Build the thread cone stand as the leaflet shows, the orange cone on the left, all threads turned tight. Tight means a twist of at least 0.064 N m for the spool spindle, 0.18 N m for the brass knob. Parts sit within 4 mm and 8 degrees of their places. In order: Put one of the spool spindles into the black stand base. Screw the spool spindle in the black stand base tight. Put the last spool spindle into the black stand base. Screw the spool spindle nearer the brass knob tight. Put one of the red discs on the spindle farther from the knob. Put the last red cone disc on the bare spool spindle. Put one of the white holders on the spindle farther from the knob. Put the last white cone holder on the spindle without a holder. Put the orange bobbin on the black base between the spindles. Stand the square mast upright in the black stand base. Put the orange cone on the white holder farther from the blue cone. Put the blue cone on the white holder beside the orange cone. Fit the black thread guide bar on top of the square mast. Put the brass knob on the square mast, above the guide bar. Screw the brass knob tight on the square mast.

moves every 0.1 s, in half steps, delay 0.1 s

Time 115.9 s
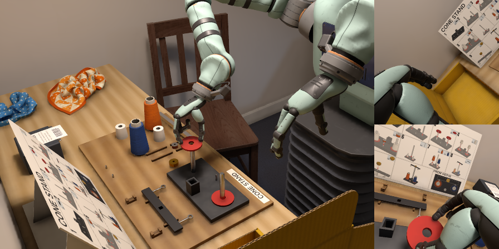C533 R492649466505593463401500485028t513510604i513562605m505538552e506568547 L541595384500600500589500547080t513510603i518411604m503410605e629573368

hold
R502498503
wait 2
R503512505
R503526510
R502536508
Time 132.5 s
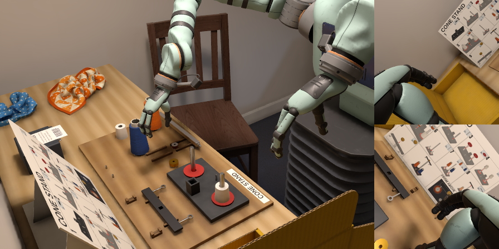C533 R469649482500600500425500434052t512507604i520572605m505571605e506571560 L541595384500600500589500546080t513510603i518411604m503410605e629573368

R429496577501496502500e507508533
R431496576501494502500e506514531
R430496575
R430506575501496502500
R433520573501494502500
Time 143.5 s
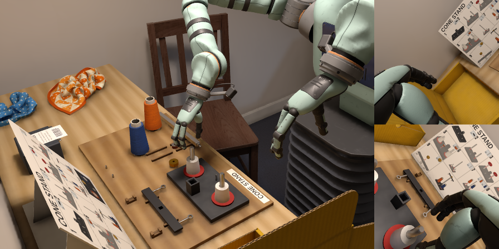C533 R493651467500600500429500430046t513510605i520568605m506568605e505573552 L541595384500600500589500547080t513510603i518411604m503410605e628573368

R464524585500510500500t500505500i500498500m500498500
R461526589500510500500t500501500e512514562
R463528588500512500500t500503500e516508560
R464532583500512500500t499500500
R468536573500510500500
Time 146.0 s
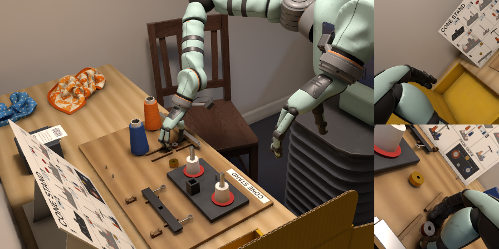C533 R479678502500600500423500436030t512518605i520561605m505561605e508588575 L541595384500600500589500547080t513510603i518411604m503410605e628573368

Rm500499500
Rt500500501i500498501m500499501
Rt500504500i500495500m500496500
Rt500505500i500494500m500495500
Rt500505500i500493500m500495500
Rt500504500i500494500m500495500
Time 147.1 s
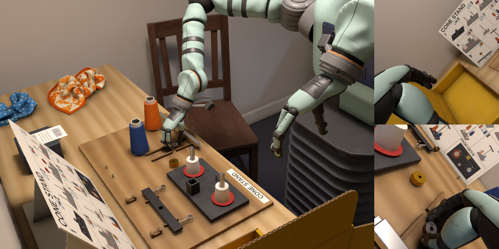C533 R479678502500600500423500436016t513523605i520552605m506552606e508588575 L541595384500600500589500547080t513510603i518411604m503410605e628573368

Ri499496499m500499499
Rm500498498
Rm500497499
Rt500507499
Ri499495498
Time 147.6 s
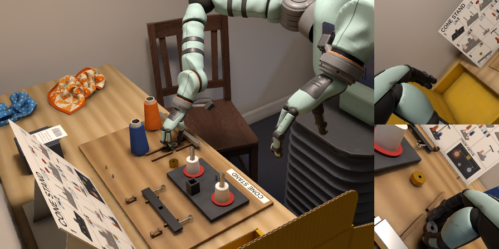C533 R479678502500600500423500436015t513525604i520552606m506553605e508588575 L541595384500600500589500547080t513510603i518411604m503410605e628573368

R501496502
R501488502t501508498
R503476501e500482496
R511466496e501474497
R523460487
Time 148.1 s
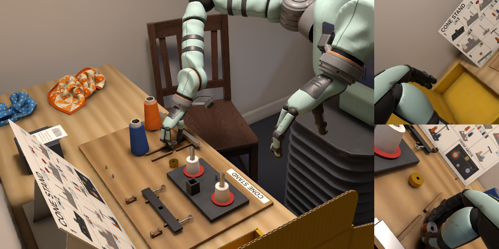C533 R479676502500600500423500436014t512525605i520551605m506553605e508586575 L541595384500600500589500547080t513510603i518411604m503410605e628573368

R547468473
R570480458500498500500t501508498
R582486446t501509498i499495499
R583486439m499496499e480510440
R571486427500498500500m499496498e477506423
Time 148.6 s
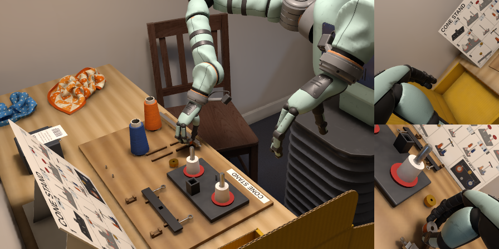C533 R494669493499600500424500435014t512525605i520551605m506553605e507585571 L541595384500600500589500547080t513510603i518411604m503410605e628573368

R555486415i499494498e479508411
R539486406499498498500e484506403
R522484402499498498500
R512486408500498500500
R509488419498498501500
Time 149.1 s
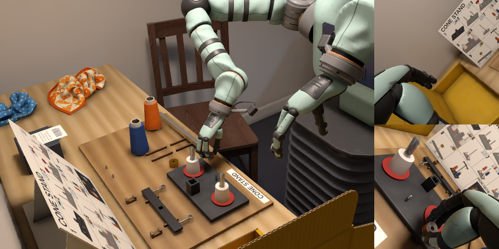C533 R507666469500600500425500434014t512525605i520551605m505552605e502586546 L541595384500600500589500547080t513510603i518411604m503410605e628573368

R506500446
R505512472
R502510492
R500502500
hold
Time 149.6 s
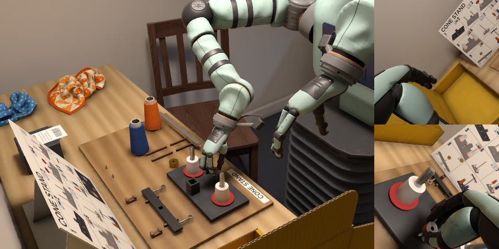C533 R508667455500600500425500433014t512525605i520551605m505552605e503589534 L541595384500600500589500547080t513510603i518411604m503410605e628573368

hold
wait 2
R500498504
hold
Rm501498499
hold
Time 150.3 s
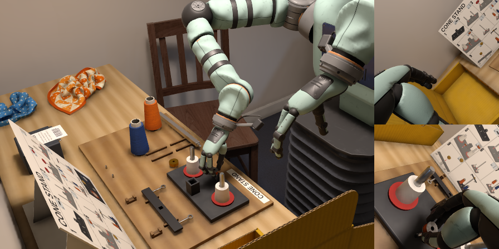C533 R508668455500600500425500433014t512525605i520551605m505552605e503589534 L541595384500600500589500547080t513510603i518411604m503410605e628573368

hold
R507496505
R511498507t501508498i499496499
R507502505t501506498
R504504502
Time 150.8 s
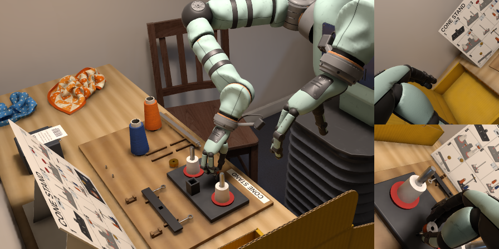C533 R509668456500600500425499433014t512525605i520551605m506553605e503589534 L541595384500600500589500547080t513510603i518411604m503410605e628573368

R502510503
R502514503m499498500
R501508502
hold
Rt500506499i500499500m500496499
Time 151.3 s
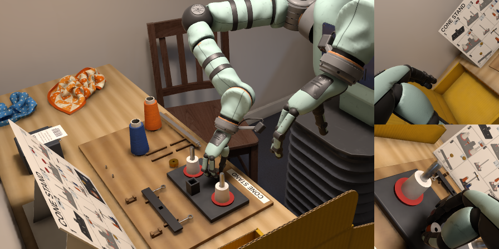C533 R509671456500600500425500433012t513526604i520548605m505554606e503592534 L541595384500600500589500547080t513510603i518411604m503410605e628573368

hold
R501494502t499504499i500499500m500496498
R501486502t499504499i500498500m500495498
R501478502e500480500
R498482501
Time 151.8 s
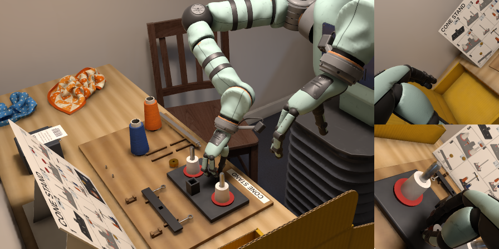C533 R509670456500600500425500433010t513527604i519547605m505554606e503591534 L541595384500600500589500547080t513510603i518411604m503410605e628573368

R493490500
hold
R498498501
hold
hold
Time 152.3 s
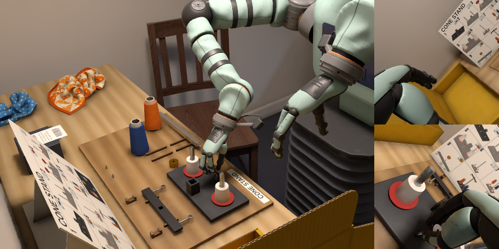C533 R508668456500600500425500433010t513527604i519545605m505554605e503589534 L541595384500600500589500547080t513510603i518411604m503410605e628573368

R510500497
R516504496
R512508498
R504508500
R501512502
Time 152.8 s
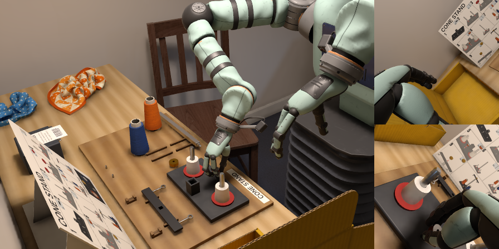C533 R510669455500600500425500433010t513527604i519545605m505553605e503590532 L541595384500600500589500547080t513510603i518411604m503410605e628573368

R502514503
R502508503
hold
hold
R501504502
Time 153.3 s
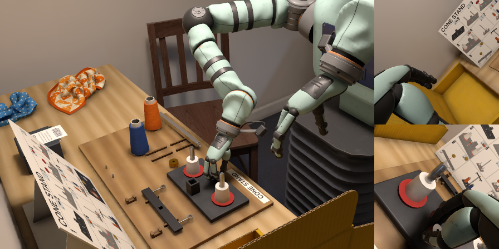C533 R510672455500600500425500433010t513527604i519545605m505553605e503592532 L541595384500600500589500547080t513510603i518411604m503410605e628573368

R501512502
R501516502
R499514503
hold
Rt499506498i500499499m500494498
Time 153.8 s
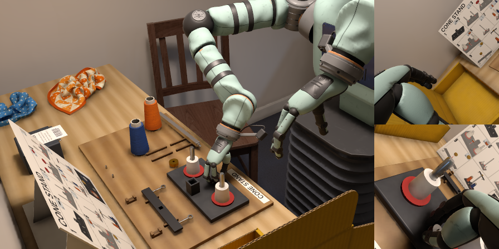C533 R510675454500600500425499433010t513527604i519545605m505553605e503595531 L541595384500600500589500547080t513510603i518411604m503410605e628573368

R499506503t499507498
hold
Rt499505499m500496499
R500502504t500502500m500499500
R500500504t500499500i500501500m500501500
Rt500498500i500502500m500502500
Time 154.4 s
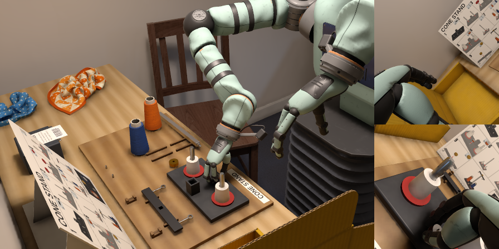C533 R510675455500600500425500433009t513527604i519545604m505553605e503595531 L541595384500600500589500547080t513510603i518411604m503410605e628573368

R501500502t500497500i500503501m500502500
Rt500497500i500503500m500503500
R502496503t499493500i500508501m500506500
R502480503t499487500i500514501m500512500
R501462502i500513501m500509500
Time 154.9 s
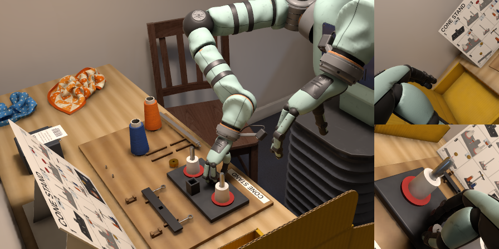C533 R510675455500600500425500433015t513524604i519549604m505556605e503595531 L541595384500600500589500547080t513510603i518411604m503410605e628573368

R501458502t500495500i500509500m500503500e501466502
R502462503
R502478503
R501492502
Ri500501500
